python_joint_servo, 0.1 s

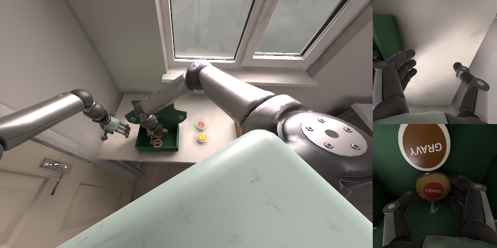R joints 79 9 -119 80 -61 -20 105, 544 -72 26, 21 -12 -97, 53 85 1, 54, tips 0 -39 145, 23 30 146, 0 32 147, -23 19 146. L joints 84 19 -111 67 -63 3 18, 625 136 94, 5 -4 -100, 54 84 -1, 79, tips 0 49 145, 23 -48 146, 0 -47 147, -23 -47 147. Torso joints 895. Base. Head -30 58. Camera 117 -34 758, 46 -27 -85, -50 -86 0
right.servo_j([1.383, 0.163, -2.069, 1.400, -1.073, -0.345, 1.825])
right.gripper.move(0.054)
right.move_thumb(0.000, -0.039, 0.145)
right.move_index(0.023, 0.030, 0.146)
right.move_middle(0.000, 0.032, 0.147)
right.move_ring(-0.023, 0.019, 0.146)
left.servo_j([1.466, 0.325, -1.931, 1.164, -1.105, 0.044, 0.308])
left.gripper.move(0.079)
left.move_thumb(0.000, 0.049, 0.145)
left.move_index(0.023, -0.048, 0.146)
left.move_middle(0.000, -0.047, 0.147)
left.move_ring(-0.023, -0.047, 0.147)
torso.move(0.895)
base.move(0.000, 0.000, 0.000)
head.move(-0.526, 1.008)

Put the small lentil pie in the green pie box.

right.servo_j([1.383, 0.162, -2.069, 1.399, -1.074, -0.344, 1.825])
right.gripper.move(0.056)
right.move_thumb(0.000, -0.040, 0.144)
right.move_index(0.023, 0.031, 0.146)
right.move_middle(0.000, 0.033, 0.147)
right.move_ring(-0.023, 0.020, 0.146)
left.move_middle(0.000, -0.048, 0.147)
left.move_ring(-0.023, -0.048, 0.147)
base.move(0.000, 0.000, 0.001)
